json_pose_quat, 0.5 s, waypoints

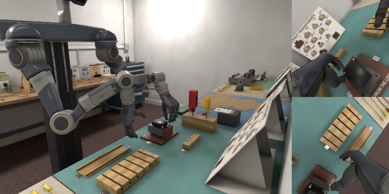R 401 95 122, 0 71 -71, 0 -71 -71, 88, tips 15 -5 124, 24 98 125, 6 99 126, -10 41 66, -21 39 59. L 438 299 99, -1 5 -100, -94 33 2, 20, tips 15 -29 124, 24 -64 126, 7 -65 125, -10 -41 65, -22 -39 59. Base. Camera 934 -541 479, -59 77 -25, 79 61 -2
{"right": {"position": [0.401, 0.095, 0.122], "rotation": [0.382, -0.924, 0.002, 0.000], "gripper": 0.088, "thumb": [0.015, -0.005, 0.124], "index": [0.024, 0.098, 0.125], "middle": [0.006, 0.099, 0.126], "ring": [-0.010, 0.041, 0.066], "little": [-0.021, 0.039, 0.059]}, "left": {"position": [0.438, 0.299, 0.099], "rotation": [0.009, -0.579, 0.815, 0.021], "gripper": 0.020, "thumb": [0.015, -0.029, 0.124], "index": [0.024, -0.064, 0.126], "middle": [0.007, -0.065, 0.125], "ring": [-0.010, -0.041, 0.065], "little": [-0.022, -0.039, 0.059]}, "base": [0.000, 0.000, 0.000]}

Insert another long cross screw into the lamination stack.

{"left": {"position": [0.457, 0.295, 0.125], "rotation": [0.009, -0.592, 0.806, 0.021], "gripper": 0.022, "thumb": [0.015, -0.028, 0.125], "index": [0.024, -0.065, 0.126], "middle": [0.007, -0.065, 0.126], "little": [-0.021, -0.039, 0.060]}}
